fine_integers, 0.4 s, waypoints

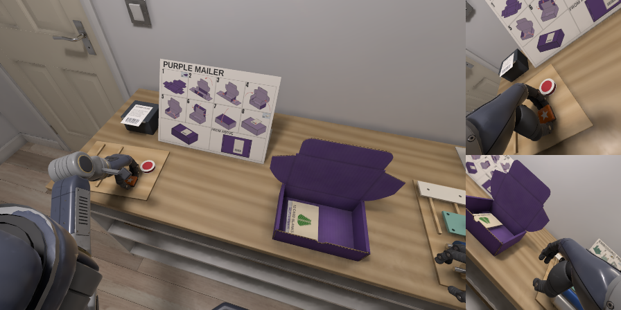R 338 -377 138, 30 8 -95, 92 25 31, 39, tips 15 20 124, 24 74 126, 6 74 125, -10 41 67, -21 39 60. L 421 464 25, -1 0 -100, -99 -13 1, 30, tips 15 -23 125, 24 -67 125, 6 -67 125, -9 -41 57, -21 -40 52. Base. Head 16 50. Camera 106 22 658, 62 18 -77, 28 -96 0
33835,-37673,13805,17761,23272,3701,3941,1482,1973,12415,2364,7412,12562,596,7417,12541,-1009,4055,6690,-2095,3943,5986,42074,46383,2523,23567,-20676,-73,2952,1498,-2257,12457,2429,-6706,12524,614,-6713,12513,-950,-4114,5736,-2100,-4008,5227,0,0,0,2794,8711

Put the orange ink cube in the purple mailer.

33822,-37675,13816,17760,23269,3710,3931,1492,1956,12416,2361,7417,12560,593,7423,12538,-1024,4060,6687,-2087,3946,5947,42062,46358,5690,23572,-20693,-67,1486,1594,-3464,12176,2343,-6090,12372,564,-6195,12360,-1049,-4196,5667,-2118,-4133,5111,-1,-20,0,2789,8711
